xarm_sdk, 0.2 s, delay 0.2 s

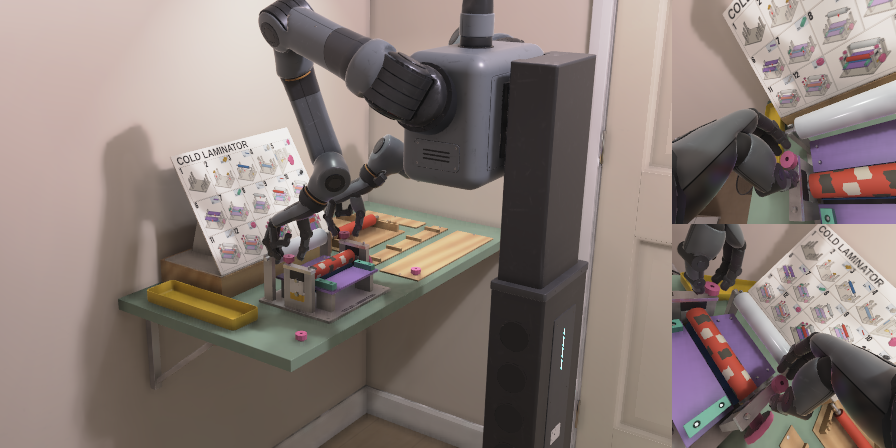R 442 -123 129, 0 0 -100, 93 37 0, 32, tips 16 22 124, 26 71 125, 6 71 125, -13 40 66. L 445 88 130, 0 0 -100, -93 -37 0, 32, tips 17 -22 123, 26 -71 125, 6 -71 125, -13 -40 66. Base. Camera -740 1518 799, 56 -77 -31, -80 -59 0
right.set_servo_cartesian([442.3, -122.5, 129.1, 180.0, -0.1, 111.4])
right.set_gripper_position(286)
right.move_thumb(16.4, 22.3, 123.8)
right.move_index(25.7, 71.2, 124.7)
right.move_middle(5.6, 71.0, 124.9)
right.move_ring(-13.1, 40.3, 66.3)
left.set_servo_cartesian([444.6, 87.7, 129.9, 179.8, -0.2, -68.2])
left.set_gripper_position(287)
left.move_thumb(16.6, -22.2, 123.4)
left.move_index(25.7, -71.0, 124.9)
left.move_middle(5.6, -71.2, 124.9)
left.move_ring(-13.1, -40.4, 66.2)
base.move(0.0, 0.0, 0.0)

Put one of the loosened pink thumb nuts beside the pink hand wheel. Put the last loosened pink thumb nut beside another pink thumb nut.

right.set_servo_cartesian([443.2, -120.5, 127.1, 179.9, -0.1, 111.7])
right.set_gripper_position(192)
right.move_thumb(16.4, 28.3, 123.8)
right.move_index(25.7, 66.2, 124.7)
right.move_middle(5.6, 65.0, 124.9)
right.move_ring(-13.2, 40.3, 66.3)
left.set_servo_cartesian([445.6, 87.6, 127.0, 179.8, -0.2, -67.9])
left.set_gripper_position(196)
left.move_thumb(16.6, -27.2, 123.4)
left.move_index(24.7, -65.0, 124.9)
left.move_middle(5.6, -65.2, 124.9)
left.move_ring(-13.2, -40.4, 66.3)
